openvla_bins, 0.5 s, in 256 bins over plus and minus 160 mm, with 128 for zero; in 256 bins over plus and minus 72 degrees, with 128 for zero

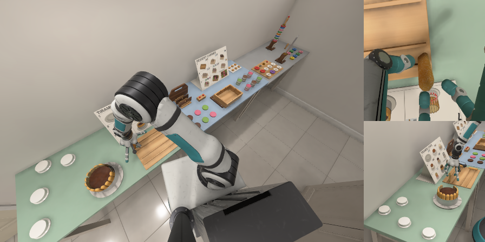R -345 162 847, -14 48 87, -92 -39 7, 55, tips 0 -35 147, 113 -36 129, 21 29 147, -20 28 147, -113 -37 129. Base. Camera 888, 0 -54 -84

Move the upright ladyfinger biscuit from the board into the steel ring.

124 125 126 122 137 122 51 128 133 128 128 128 128 124 124 128 131 124 128 128 128 128 128 128 128
